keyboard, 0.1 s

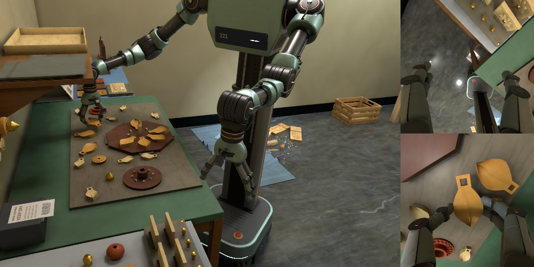R -470 663 1336, -1 100 0, -74 -1 -67, 46, tips 0 -31 145, 12 32 146, -12 32 146. L 102 529 706, 0 100 0, -86 0 52, 126, tips 0 75 145, 12 -74 147, -12 -74 147. Base. Camera 720, 2 47 88, 100 -5 0

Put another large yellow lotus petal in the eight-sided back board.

R> d19 r2 s14 q12 x15
